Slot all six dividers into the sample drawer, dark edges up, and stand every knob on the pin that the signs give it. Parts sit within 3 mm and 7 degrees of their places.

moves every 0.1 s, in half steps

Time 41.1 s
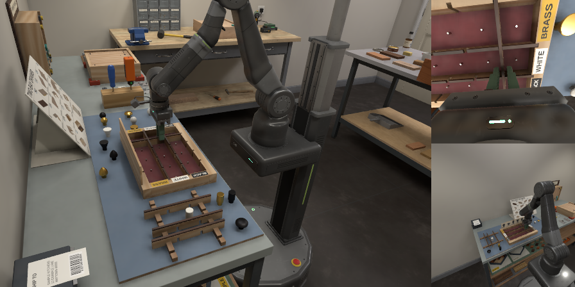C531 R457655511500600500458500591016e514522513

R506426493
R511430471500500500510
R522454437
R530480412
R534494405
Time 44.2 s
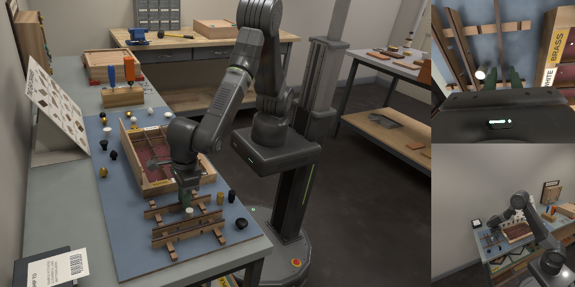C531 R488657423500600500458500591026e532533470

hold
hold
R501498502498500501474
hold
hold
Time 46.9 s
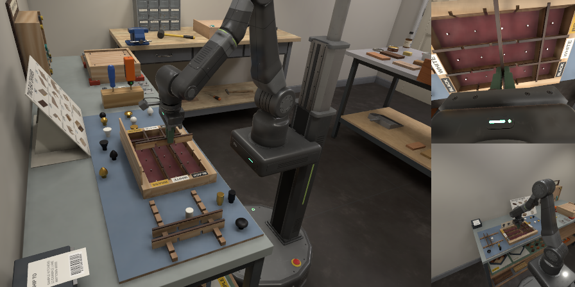C531 R468642488495599510458489590005e531517504

R467520572505498502500
R482524543
R495524518
R500514504
hold
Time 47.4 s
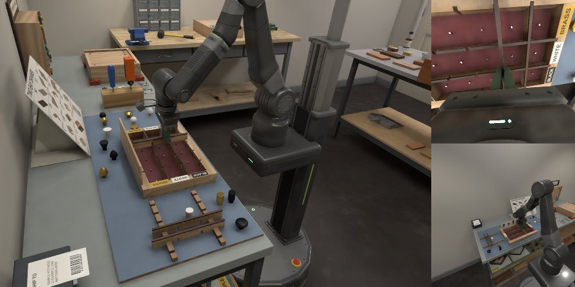C531 R464648496494599513458486590005e524519505

hold
hold
hold
R504500498
hold
R502498499
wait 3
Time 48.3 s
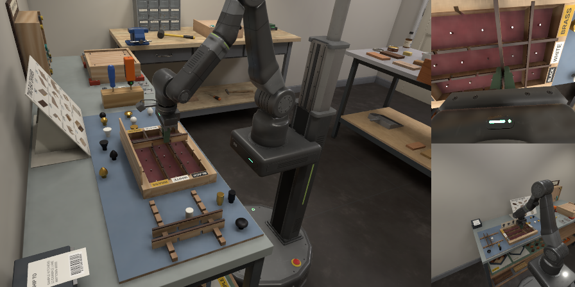C531 R465648496494599513458486590005e524519505

R503504501
R503510501
R500510500
R500504500
R502500499
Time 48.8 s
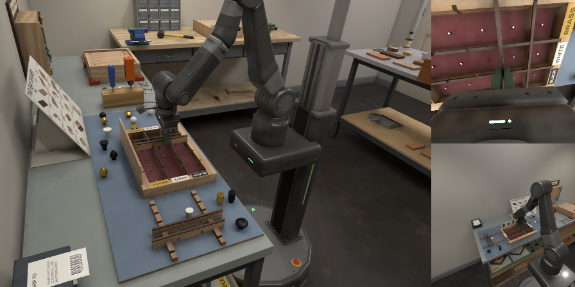C531 R465650495494599513458486590005e523520504

R504500498
R504500498
R504500498
R502502499496500500500
R503504501492500497500
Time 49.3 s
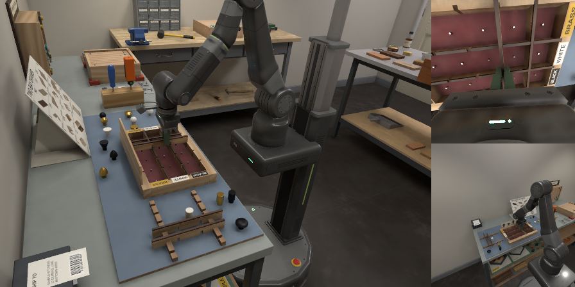C531 R465650495494599512458487590005e523520504

R503510501489500494500
R501514502486500493500
R501514502486500493500
R501514502489500496500
R501516502495500498500
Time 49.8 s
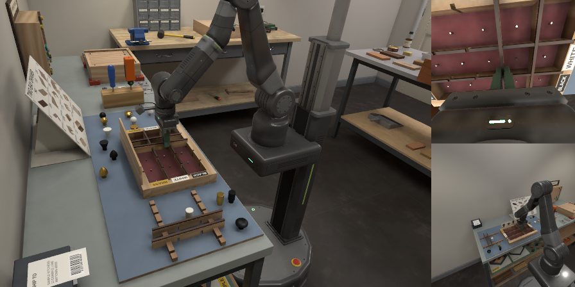C531 R465654496500600500457500590005e520521506

R503516501
R502512499
R502510499
R503508501
hold
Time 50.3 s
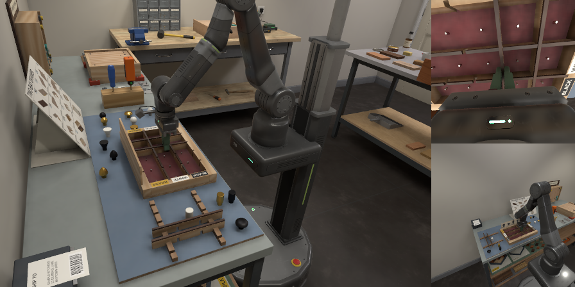C531 R465657496500600500458500591005e517522505

R503502501
hold
hold
R503502501498500501511
hold
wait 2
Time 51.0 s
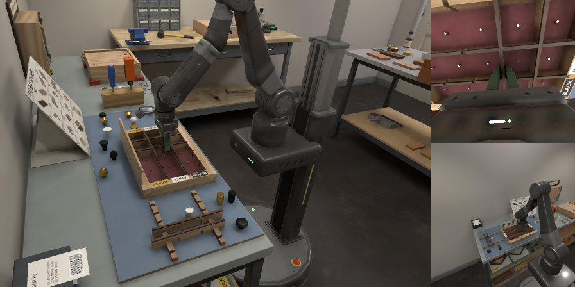C531 R465657496500600499458501591016e517523505

hold
hold
R500490500
R500474500
R502452499
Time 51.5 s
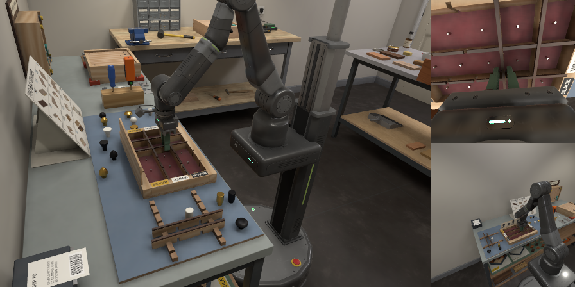C531 R464655496500600499458501591016e518521506

R505428496
R512428473500500500510
R523452439
R529478414
R531492404
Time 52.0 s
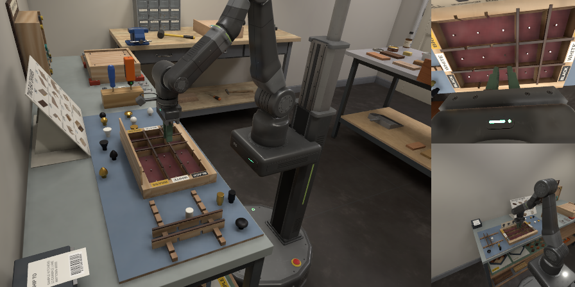C531 R468641486500600499458500591017e530516507

R533498404500500500500
R534500405
R534500405
R534500405
R531498404
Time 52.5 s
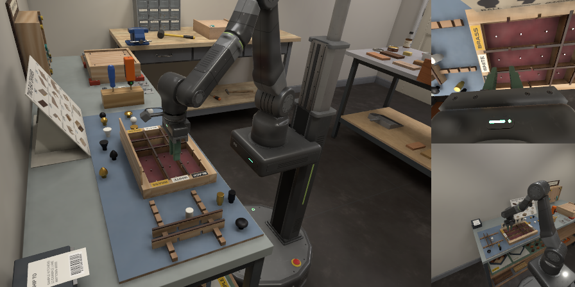C531 R477641459500600500458500591026e534519495

R532500406
R534500405
R534498405
R532498406
R532500406
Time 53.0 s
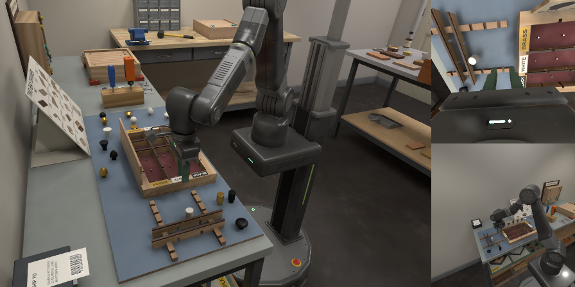C531 R487641430500600500458500591026e537524482

R532498406
R533498408
R532498411
R528498417
R523498435
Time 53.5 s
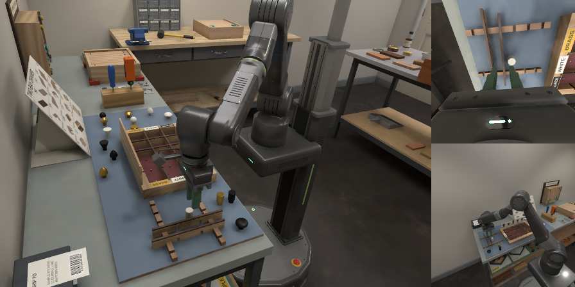C531 R496641404500600500458500591026e540531468

R516498458
R508498479
R504498494
hold
hold
hold
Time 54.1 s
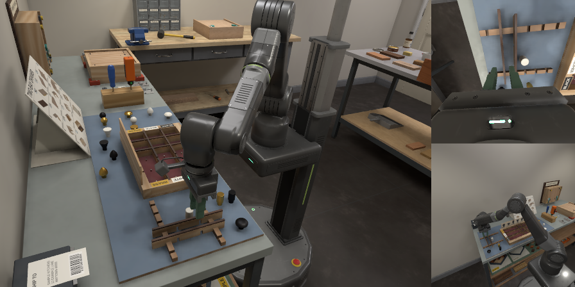C531 R498641397500600500458500591026e540534465

hold
R500498504
hold
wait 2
R501518502
R501540502
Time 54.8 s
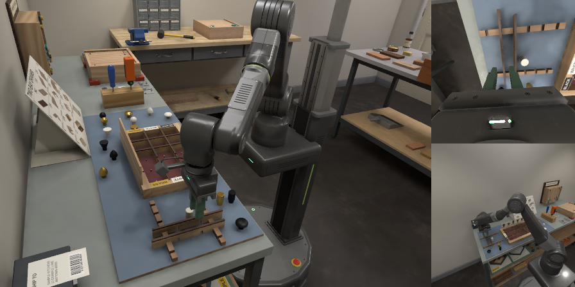C531 R498642398500600500458500591026e540534464

R501558502
R501566502
R501556502
R501536502500500500500
R502516504
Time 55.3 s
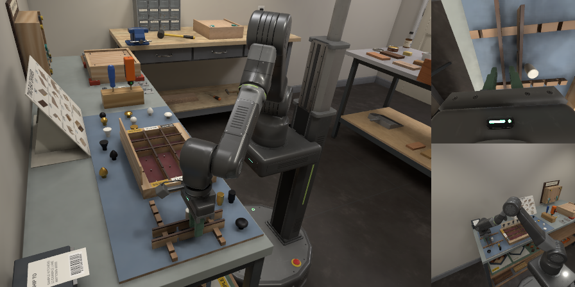C531 R498657397500600500458500591026e538541458

hold
hold
R499498503500500500474
hold
hold
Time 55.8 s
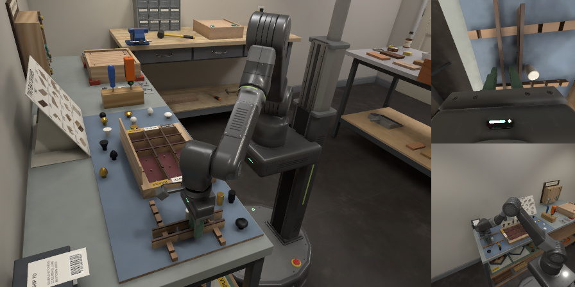C531 R497658398500600500458500591026e538541458

hold
hold
R502498504
hold
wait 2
R501484502
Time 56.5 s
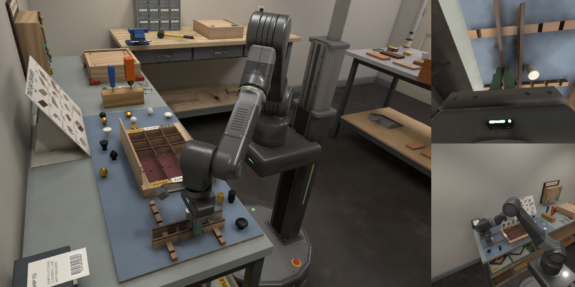C531 R498658398500600500458500591005e538541458

R500468504
R498448521503500501500
R497438541
R495450571503500503500
R490472595505500502500
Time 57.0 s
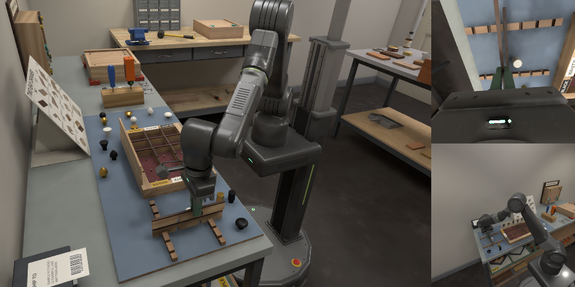C531 R497646406499600502458498591005e540532467

R486488605505500502500
R486494608505500502500
R480498606
R473498605503500503500
R466498604505500502500
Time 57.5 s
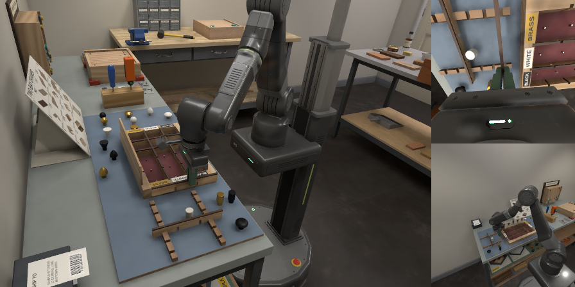C531 R491645435497600505458494590005e538523482

R462498601505500502500
R460498600505500502500
R460498600505500502500
R460498600503500503500
R459500598503500503500
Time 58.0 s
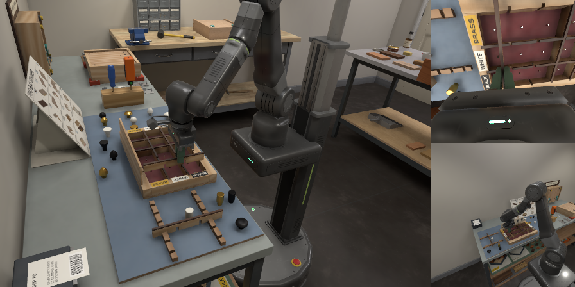C531 R480645463496599509458490590005e534519494

R459500593505500502500
R465504582503500503500
R477512556503500503500
R491516528
R497510508
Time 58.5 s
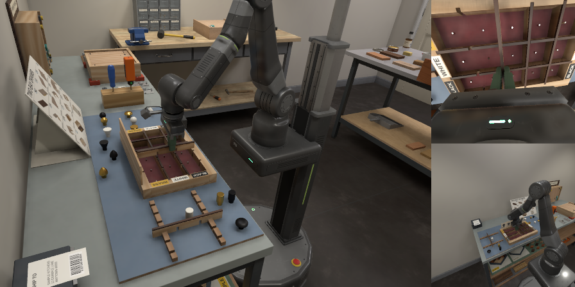C531 R471647481494599512458487590005e529519499

hold
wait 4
R502500499
hold
hold
hold
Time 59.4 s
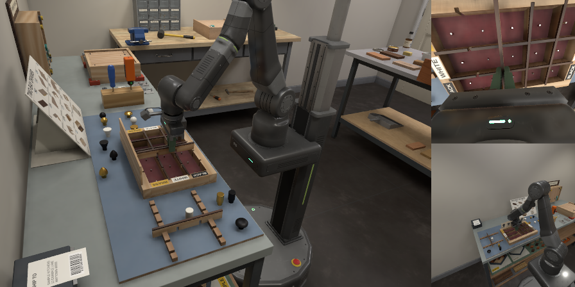C531 R471648480494599512458486590005e528519499

R503504501
R503510501
R501508502
R501504502
R503502501
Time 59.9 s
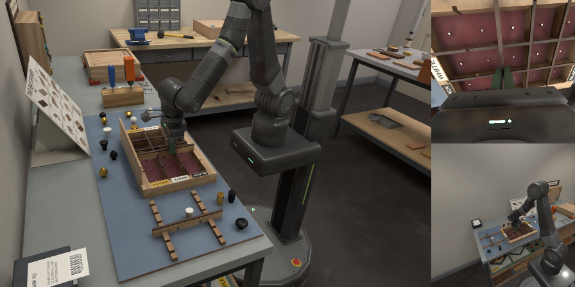C531 R471650481494599512458486590005e527520498

R502500499
R501500497
R504500498
R502502499496500500500
R502504499492500497500
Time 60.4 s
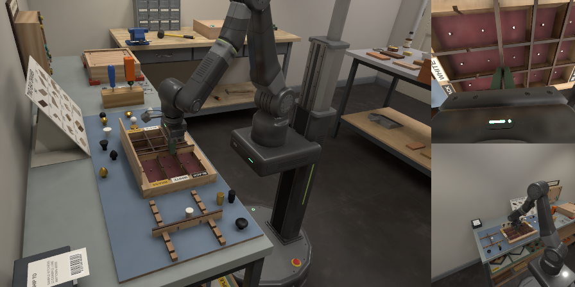C531 R471650480495599511458488590005e527520498

R501508502489500494500
R501510502486500493500
R501512502487500495500
R501514502489500496500
R501516502
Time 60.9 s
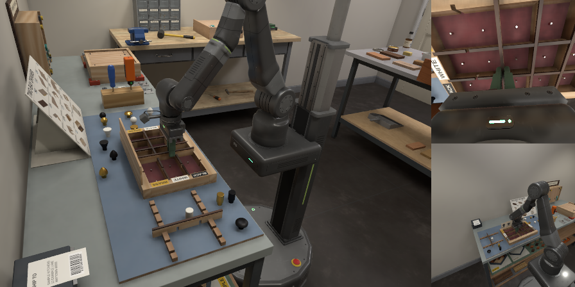C531 R471654481500600500458500591005e524521500

R501516502
R503512501
R503510501
R503506501
R501504502
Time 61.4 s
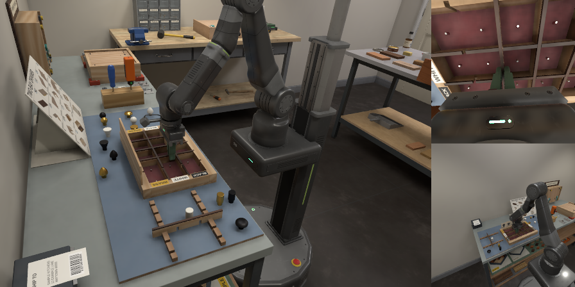C531 R471657481500600500458500591005e522522498

hold
hold
hold
R501500502498500501511
hold
hold
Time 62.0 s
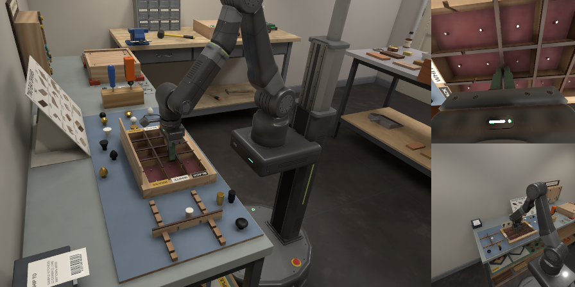C531 R471657481501600500458501591005e521522498

hold
hold
R502500499
R502488499
R503470501
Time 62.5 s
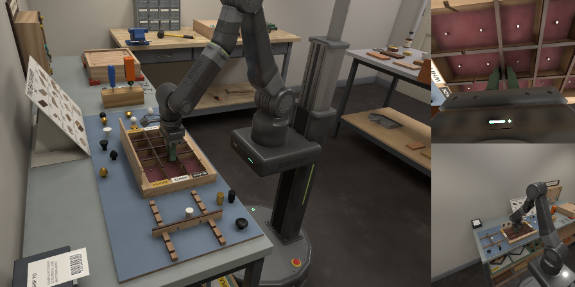C531 R471656480500600500458500591016e522522499

R503446497
R508422488
R519428465500500500510
R533460432
R543486408
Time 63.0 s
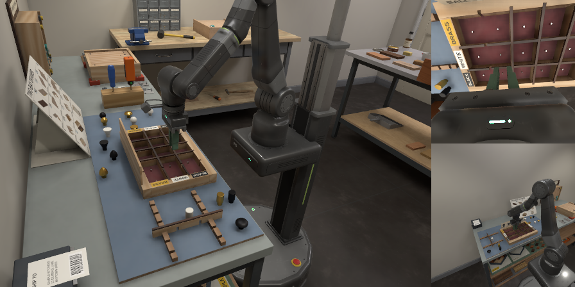C531 R475641472500600499458500591016e533516502

R545496400
R546500404
R546500404
R546500404
R545500402
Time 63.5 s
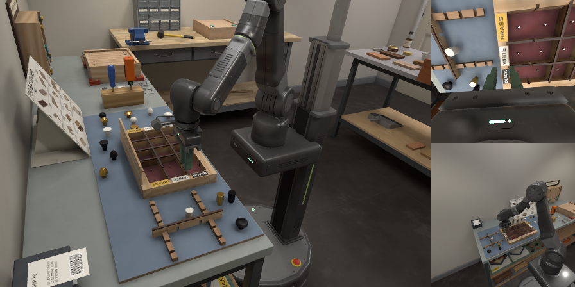C531 R488640445500600500458500591026e538519491

R546500404
R546498404
R545498407
R543498410
R535500427
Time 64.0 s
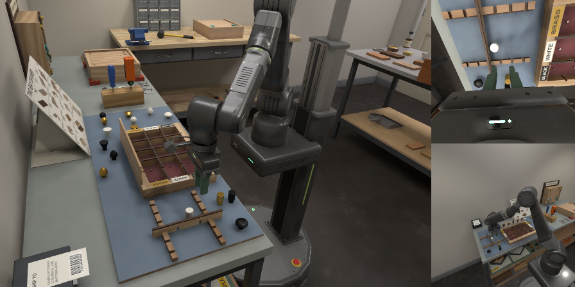C531 R501640418500600500458500591026e543524477

R524500452
R513498474
R505498491500500500500
hold
hold
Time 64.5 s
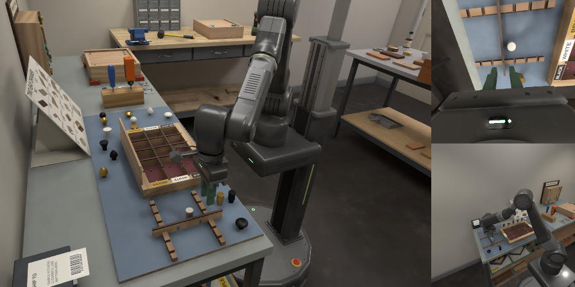C531 R504641410500600500458500591026e544527473

hold
hold
hold
R500498504
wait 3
R502516504
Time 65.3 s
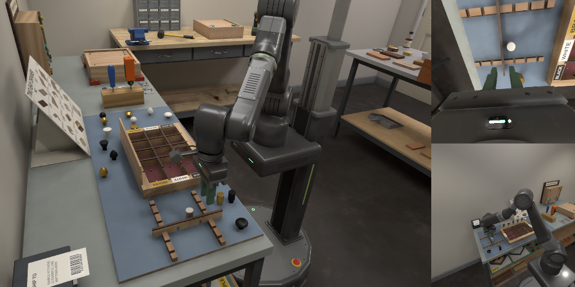C531 R504641411500600500458500591026e544527473

R502538504
R503558501
R503568501
R502558504
R500538504
